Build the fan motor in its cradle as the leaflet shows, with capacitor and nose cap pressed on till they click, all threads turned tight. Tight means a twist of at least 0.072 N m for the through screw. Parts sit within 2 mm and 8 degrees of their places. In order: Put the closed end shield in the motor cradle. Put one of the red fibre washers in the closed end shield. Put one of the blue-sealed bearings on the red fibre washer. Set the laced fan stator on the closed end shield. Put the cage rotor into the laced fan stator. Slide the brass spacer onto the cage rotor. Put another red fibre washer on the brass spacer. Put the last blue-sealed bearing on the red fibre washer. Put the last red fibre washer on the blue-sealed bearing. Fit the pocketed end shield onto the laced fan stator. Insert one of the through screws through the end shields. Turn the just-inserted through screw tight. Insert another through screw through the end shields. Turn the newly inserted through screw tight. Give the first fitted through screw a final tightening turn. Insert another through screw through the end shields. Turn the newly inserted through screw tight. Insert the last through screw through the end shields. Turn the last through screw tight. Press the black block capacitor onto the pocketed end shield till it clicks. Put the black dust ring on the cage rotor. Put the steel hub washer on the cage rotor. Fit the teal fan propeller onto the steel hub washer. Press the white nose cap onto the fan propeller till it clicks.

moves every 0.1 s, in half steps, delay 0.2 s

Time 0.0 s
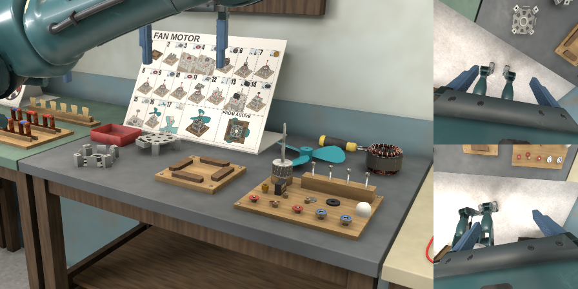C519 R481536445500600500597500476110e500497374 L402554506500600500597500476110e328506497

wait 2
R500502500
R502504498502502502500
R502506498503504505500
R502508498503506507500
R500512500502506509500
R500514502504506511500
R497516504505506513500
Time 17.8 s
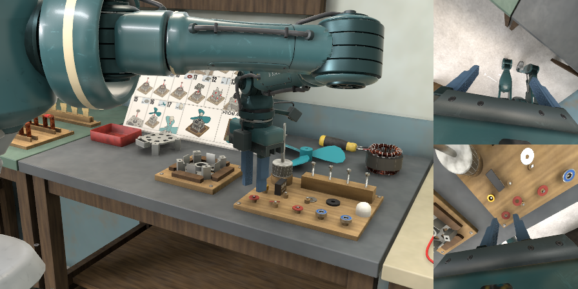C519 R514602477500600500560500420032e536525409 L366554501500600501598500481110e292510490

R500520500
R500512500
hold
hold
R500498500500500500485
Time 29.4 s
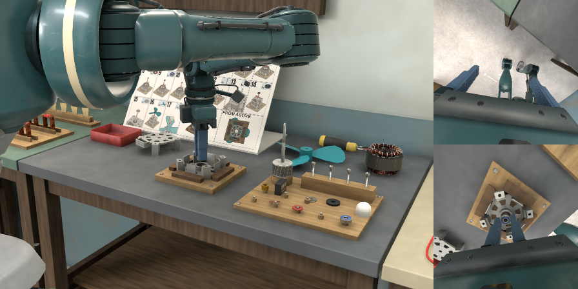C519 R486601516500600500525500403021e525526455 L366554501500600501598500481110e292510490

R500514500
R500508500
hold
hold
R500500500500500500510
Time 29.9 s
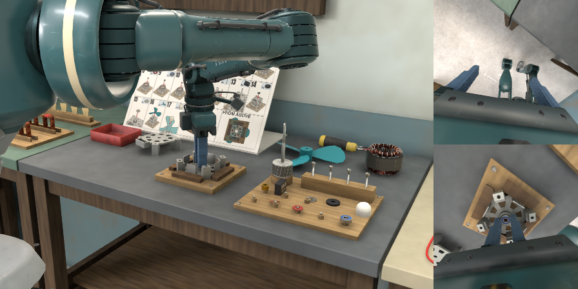C519 R486604516500600500525500403021e525527456 L366554501500600501598500481110e292510490

R500500500500500500507
hold
hold
R500498500
R500488500
R500472500
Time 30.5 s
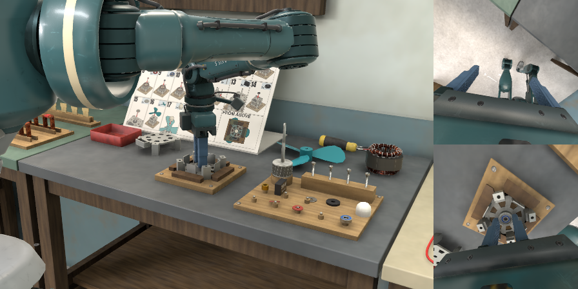C519 R486604516500600500525500403028e525527456 L366554501500600501598500481110e292510490

R500450500
R500438500
R500444500
R500462500
R500482500
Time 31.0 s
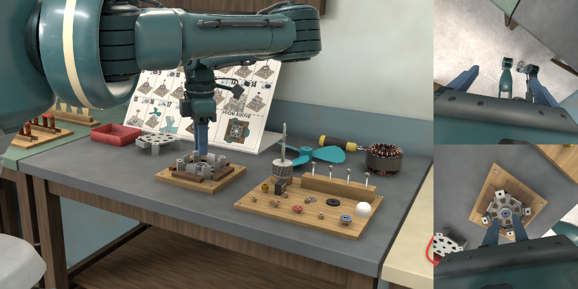C519 R486595516500600500525500403028e526523455 L366554501500600501598500481110e292510490

hold
hold
R500500500
B502497500
B505491500
B508484500
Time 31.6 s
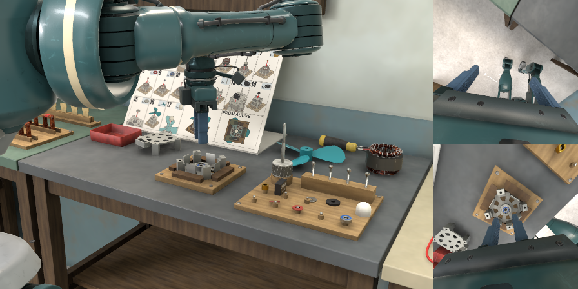C519 R486590516500600500525500403028e526522454 L366554501500600501598500481110e292510490

B511477499
B513472499
B515469500
B517467500
B518465500
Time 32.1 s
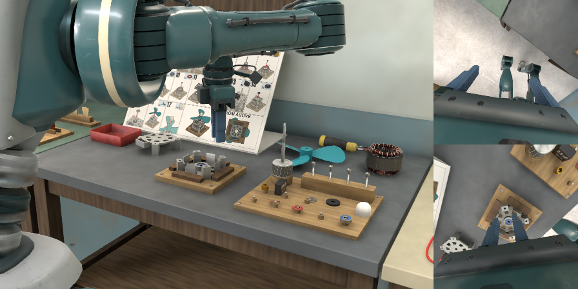C519 R497590519500600500525500403028e536522457 L378554504500600501598500481110e302510493

B517464499
B516466499
B515469499
B514473500
B512477500
